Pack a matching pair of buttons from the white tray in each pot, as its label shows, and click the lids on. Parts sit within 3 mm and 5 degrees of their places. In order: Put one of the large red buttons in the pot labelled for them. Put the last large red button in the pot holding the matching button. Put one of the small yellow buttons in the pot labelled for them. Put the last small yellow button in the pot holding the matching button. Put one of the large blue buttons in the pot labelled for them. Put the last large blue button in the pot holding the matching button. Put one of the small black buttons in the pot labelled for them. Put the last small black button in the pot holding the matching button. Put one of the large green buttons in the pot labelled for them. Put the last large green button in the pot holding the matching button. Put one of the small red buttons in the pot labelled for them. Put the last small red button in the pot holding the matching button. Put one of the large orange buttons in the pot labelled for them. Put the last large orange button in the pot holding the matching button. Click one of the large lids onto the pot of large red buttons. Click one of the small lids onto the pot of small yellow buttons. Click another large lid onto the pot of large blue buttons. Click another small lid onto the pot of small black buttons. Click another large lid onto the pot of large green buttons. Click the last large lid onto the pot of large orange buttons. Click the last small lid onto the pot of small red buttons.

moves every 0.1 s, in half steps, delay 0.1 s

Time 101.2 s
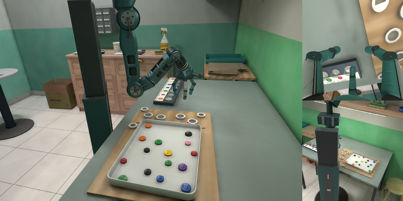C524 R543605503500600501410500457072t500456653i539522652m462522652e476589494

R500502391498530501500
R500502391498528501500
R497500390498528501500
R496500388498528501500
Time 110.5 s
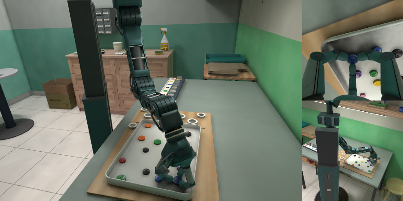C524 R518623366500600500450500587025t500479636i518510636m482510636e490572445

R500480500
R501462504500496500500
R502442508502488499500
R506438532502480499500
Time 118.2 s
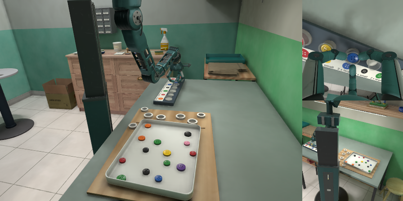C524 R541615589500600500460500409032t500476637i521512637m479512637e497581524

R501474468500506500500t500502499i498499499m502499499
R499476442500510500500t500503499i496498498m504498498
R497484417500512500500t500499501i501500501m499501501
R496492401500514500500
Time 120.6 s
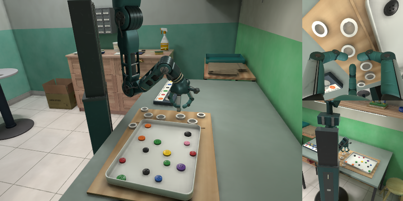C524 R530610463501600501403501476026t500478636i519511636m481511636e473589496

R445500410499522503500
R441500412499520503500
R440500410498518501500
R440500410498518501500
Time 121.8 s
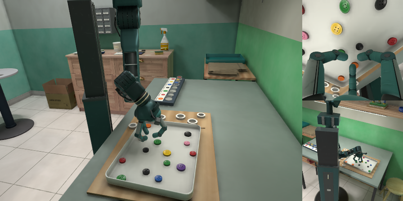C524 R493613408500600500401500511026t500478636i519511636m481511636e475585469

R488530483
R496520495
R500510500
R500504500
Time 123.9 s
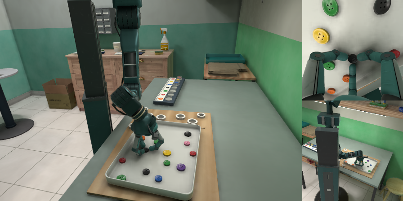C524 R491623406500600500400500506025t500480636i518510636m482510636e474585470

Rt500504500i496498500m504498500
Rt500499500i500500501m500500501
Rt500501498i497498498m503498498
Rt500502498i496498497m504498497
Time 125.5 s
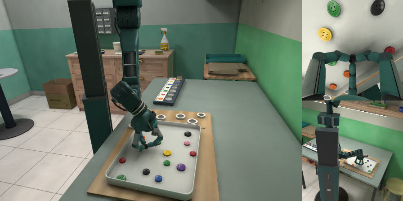C524 R491617406500600500400500506019t500483636i515509636m484509636e474585468

R550460566
R561480581500498500500
R565494587502494499500
R565500587502488499500
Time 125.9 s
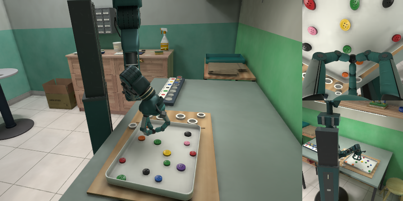C524 R501608418500600499400500508019t500483636i515509636m484509636e477587475

R564500585502482499500
R562502585502480499500
R563502587502478499500
R565500587499478498500
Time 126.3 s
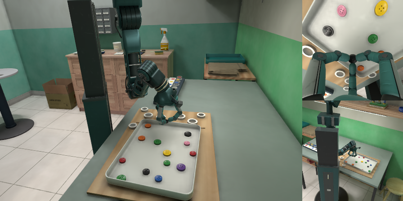C524 R515608437499600500400499496019t500483636i515509636m484509636e478589486

R565500587499476498500
R563500587501476497500
R559500588502476499500
R554500592502478499500
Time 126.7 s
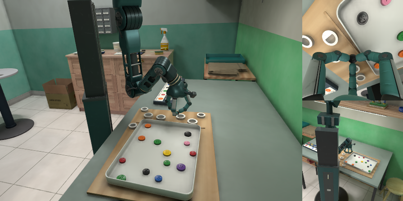C524 R528608456500600499402499479019t500483636i515509636m484509636e476589493

R547500596501478497500
R536500602501476497500
R527500605502476499500
R518500605502476499500
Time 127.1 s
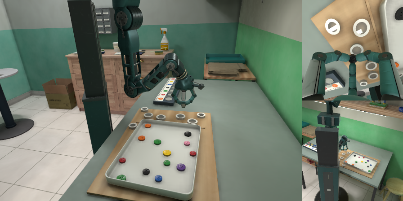C524 R538608477500600499407499462019t500483636i515509636m484509636e474589494

R510502606502476499500
R502502606502478499500
R495500606502478499500
R496500608502476499500
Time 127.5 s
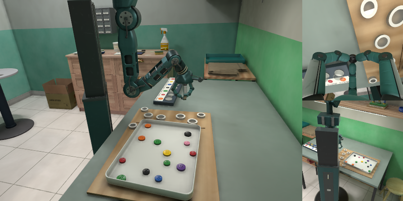C524 R541608500500600499415499447019t500483636i515509636m484509636e472589494

R496500608502476499500
R496500608502478499500
R496500608502478499500
R496500608503476501500
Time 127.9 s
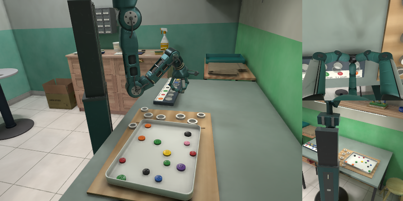C524 R539608523500600499426499433019t500483636i515509636m484509636e476589494

R496500608503476501500
R496500608502478499500
R495500606502478499500
R496500602502478499500
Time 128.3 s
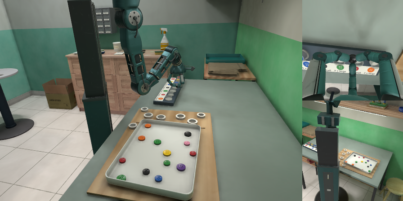C524 R538608547500600499439499421019t500483636i515509636m484509636e484588501

R496500594502480499500
R495504577503484501500
R498506559503488501500
R499508538502492499500
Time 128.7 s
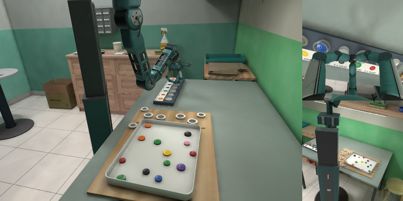C524 R537609567500600499451500413019t500483636i515509636m484509636e490586511

R500508519
R500506506500498500500
R501502502
hold
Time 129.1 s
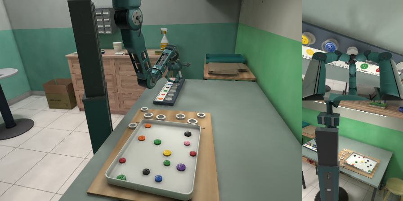C524 R537610573500600500454500411019t500483636i515509636m484509636e491585514

hold
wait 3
R500506500
R500514500
R498520501t500507495m509495495
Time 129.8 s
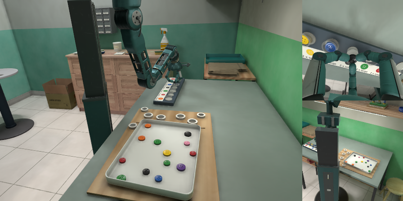C524 R537611573500600500454500411019t500483636i515509636m484509636e491585513

R498522501
R499518498
R500510500
R500504500
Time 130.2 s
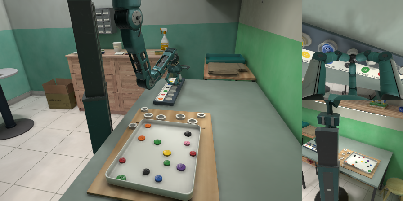C524 R537615573500600500454500411019t500483636i515509636m484509637e490586512

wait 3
Rt500504497i495497497m505497497
Rt500500501i499500500m501500500
Rt500499500i501500500m499500500
Rt500498500i502501500m498501500
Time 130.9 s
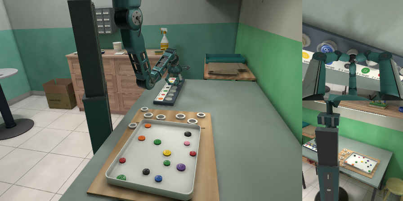C524 R537615573500600500454500411019t500483636i515509637m484509637e490586512

Rt500497500i503502500m497502500
Rt500496500
hold
hold
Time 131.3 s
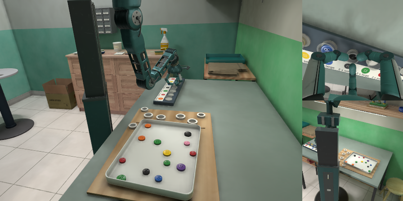C524 R537615573500600500454500411024t500480637i518510637m482510637e490586512

hold
hold
R499488498m500500499
R501478491
R502474466500506500500
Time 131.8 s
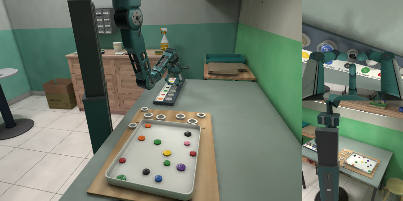C524 R537615573500600500454500411026t500478637i519511637m481511637e490586512

R501476437500512500500
R501484410500516500500
R501494395500520500500
R501500389500522500500
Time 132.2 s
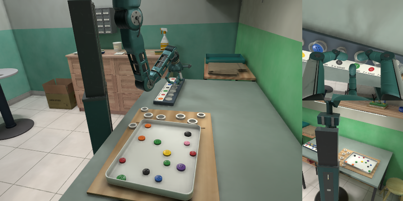C524 R537610560500600500448500415027t500478637i519511637m482511636e487587506

R503502388498522501500
R503500390498522501500
R503500390498522501500
R503502390498520501500
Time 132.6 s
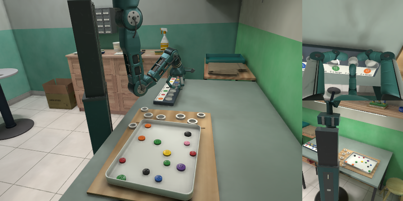C524 R538609533500600501433501426027t500478637i519511637m482511636e476589494

R503502390498520501500
R503500388497520499500
R501500389497522499500
R503500390498520501500
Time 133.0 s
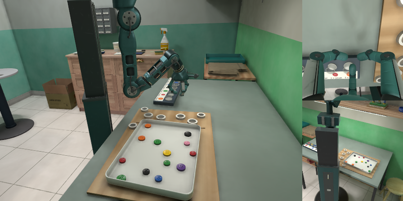C524 R538610509500600501422501437027t500478637i519511637m482511636e469589494

R501500391498518501500
R497500390498520501500
R490502388498522501500
R480502389498522501500
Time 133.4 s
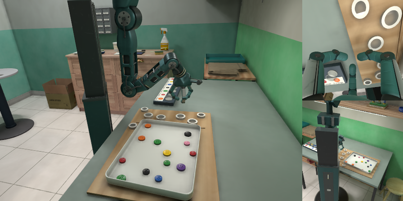C524 R537610485500600501413501450027t500478637i519511637m482511636e471589496

R468500393498522501500
R463500396498522501500
R460500397498524501500
R457500396498524501500
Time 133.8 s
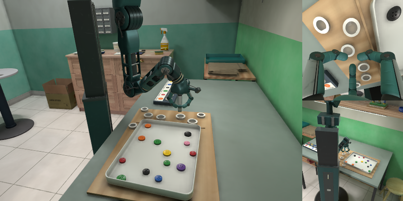C524 R531610465501600501407501463027t500478637i519511637m482511636e474589495

R457500396499522503500
R457500396499520503500
R457500396498518501500
R455500397498518501500
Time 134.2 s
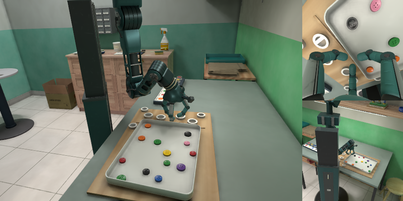C524 R520610440501600501402501481027t500478637i519511637m482511636e479588484

R455500397499518503500
R455500397499514503500
R456500399498510501500
R456500399
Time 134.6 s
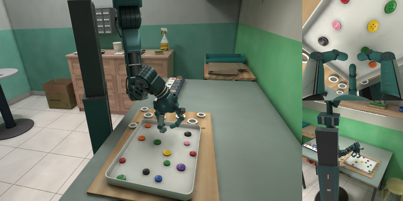C524 R510610418500600501400500493027t500478637i519511637m482511636e480585469

R458498398
R456498399498496501500
R456500400498492501500
R458506404498488501500
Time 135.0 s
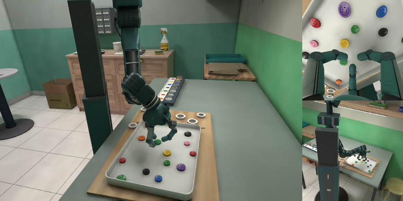C524 R502610398501600501400501493027t500478637i519511637m482511636e478580456

R462512411498486501500
R470524432498486501500
R480532456498488501500
R490530480498492501500
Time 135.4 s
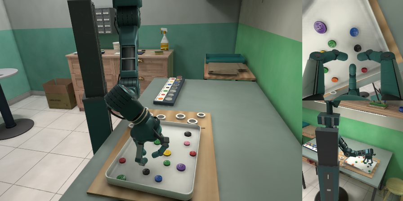C524 R494613380500600501401501483027t500478637i519511637m482511636e475570441

R496522493498496501500
R500512500
hold
hold
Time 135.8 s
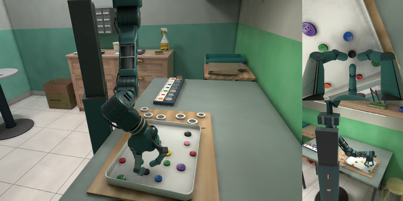C524 R492618377500600500402500479027t500478637i519511637m482511636e475569438

hold
hold
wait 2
R500506500
R502512499
